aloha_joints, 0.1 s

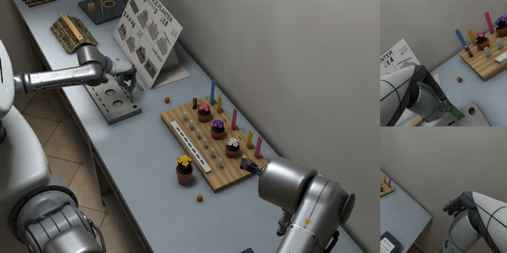R joints -1 101 23 105 -85 73 -160, 496 -458 515, 0 0 -100, 100 0 0, 104, tips 9 -10 133, 25 112 135, 7 113 135, -11 113 131. L joints 10 52 -20 97 37 -45 22, 639 466 104, 14 -2 -99, -99 9 -14, 0, tips 18 -44 133, 18 -56 135, 7 -48 68, -11 -46 60. Torso joints 891. Base. Camera -15 -723 1327, 43 53 -73, 79 -61 2
[0.183, 0.899, -0.344, 1.685, 0.650, -0.785, 0.379, 0.00, 0.018, -0.044, 0.133, 0.018, -0.056, 0.135, 0.007, -0.048, 0.068, -0.011, -0.046, 0.060, -0.013, 1.761, 0.398, 1.834, -1.488, 1.272, -2.796, 1.00, 0.009, -0.010, 0.133, 0.025, 0.112, 0.135, 0.007, 0.113, 0.135, -0.011, 0.113, 0.131, 0.891, 0.000, 0.000, 0.000]

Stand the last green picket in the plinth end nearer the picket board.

[0.203, 0.898, -0.359, 1.663, 0.666, -0.799, 0.371, 0.00, 0.022, -0.083, 0.111, 0.028, -0.013, 0.106, 0.007, -0.048, 0.068, -0.011, -0.045, 0.061, -0.013, 1.762, 0.397, 1.834, -1.488, 1.272, -2.796, 1.00, 0.009, -0.010, 0.133, 0.025, 0.112, 0.135, 0.007, 0.113, 0.135, -0.011, 0.113, 0.131, 0.891, 0.000, 0.000, 0.000]
